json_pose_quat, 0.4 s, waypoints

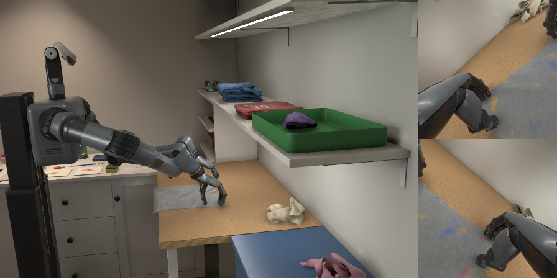R 653 -125 848, 0 0 -100, 100 -4 0, 44, tips 17 16 124, 26 77 124, 6 77 124, -15 78 121. L 667 124 847, 0 1 -100, -99 12 0, 43, tips 17 -17 123, 26 -76 125, 6 -76 124, -15 -77 121. Base. Camera 426 -1634 1463, 14 97 -22, 99 -15 -4
{"right": {"position": [0.653, -0.125, 0.848], "rotation": [0.001, -0.721, -0.693, 0.001], "gripper": 0.044, "thumb": [0.017, 0.016, 0.124], "index": [0.026, 0.077, 0.124], "middle": [0.006, 0.077, 0.124], "ring": [-0.015, 0.078, 0.121]}, "left": {"position": [0.667, 0.124, 0.847], "rotation": [0.002, -0.663, 0.748, 0.004], "gripper": 0.043, "thumb": [0.017, -0.017, 0.123], "index": [0.026, -0.076, 0.125], "middle": [0.006, -0.076, 0.124], "ring": [-0.015, -0.077, 0.121]}, "base": [0.000, 0.000, 0.000]}

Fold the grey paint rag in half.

{"right": {"position": [0.652, -0.125, 0.845], "index": [0.026, 0.077, 0.125]}, "left": {"position": [0.667, 0.124, 0.843], "rotation": [0.000, -0.663, 0.748, 0.007], "gripper": 0.044, "index": [0.026, -0.078, 0.125], "middle": [0.006, -0.078, 0.125]}, "base": [0.000, 0.000, -0.002]}
